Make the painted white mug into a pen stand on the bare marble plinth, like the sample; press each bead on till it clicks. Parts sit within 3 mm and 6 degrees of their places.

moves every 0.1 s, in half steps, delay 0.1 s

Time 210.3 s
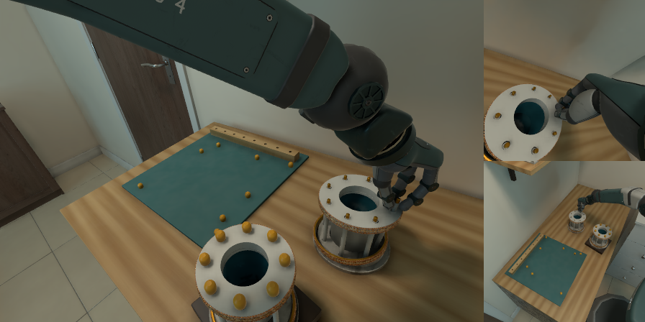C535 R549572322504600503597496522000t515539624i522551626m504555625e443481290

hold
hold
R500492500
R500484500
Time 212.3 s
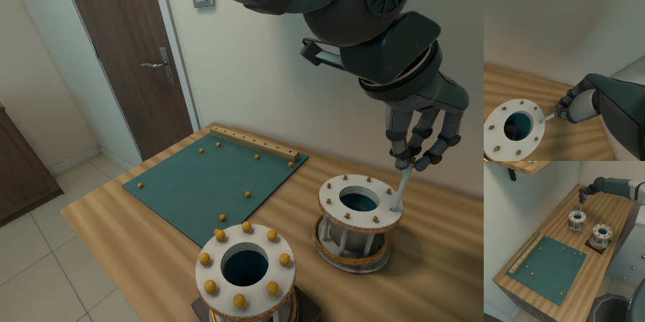C535 R549552322504600503597495522000t515539625i521550626m504555625e439475289

R499464501t500501499
R496464504
R488470508500498500500
R473482515500496500500
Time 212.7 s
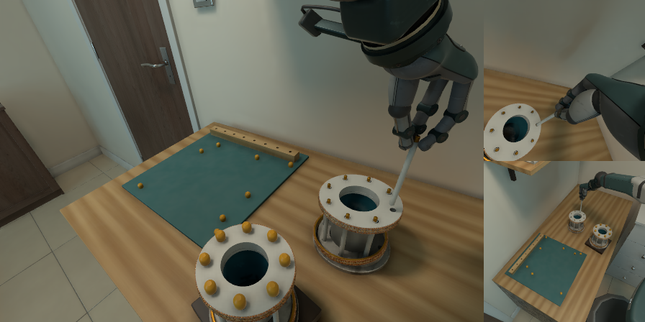C535 R549545322504600504597495522000t515539624i521550626m504555625e437473289

R458494523501494499500
R453498528500494497500
R453498528500492500500
R461500523500494500500
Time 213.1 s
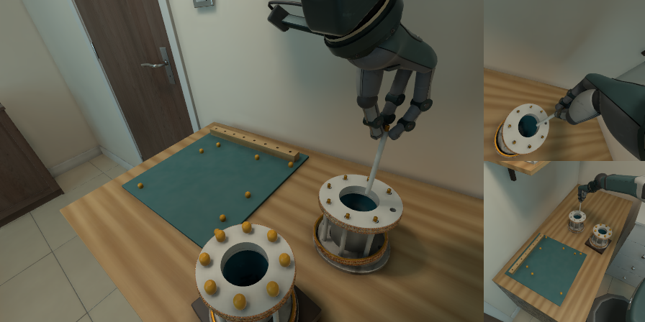C535 R539543328505600504596494527000t515539624i521550626m504555625e429466290

R471500519501496499500
R484500512
R496500504
hold
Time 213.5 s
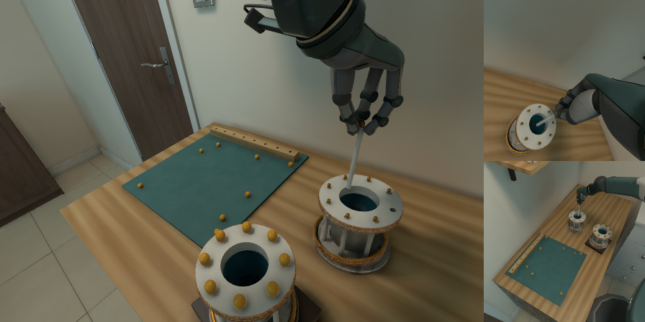C535 R535543331506600504596493529000t515539624i521550626m504555625e426464290

hold
hold
R516504491499502499500
R535506478500504497500
R546508470500506497500
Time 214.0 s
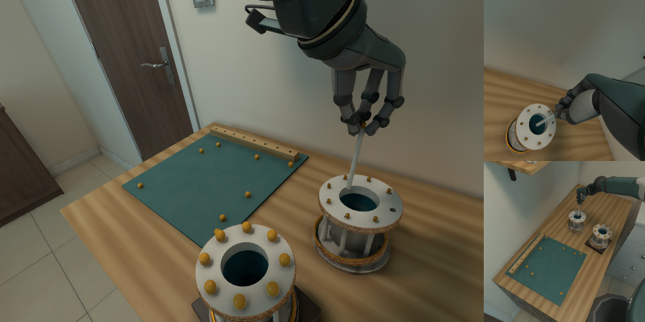C535 R536543330506600504596493528000t515539624i521550626m504555625e427465290

R549510470500506497500
R543508473500506497500
R533508477500504497500
R520510484
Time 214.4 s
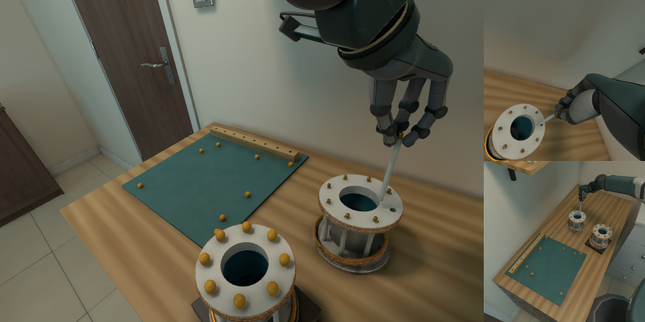C535 R546545324508600504597492524000t515539624i521550626m504555625e433470289

R510510493
R503512497
R501514499
R501512499
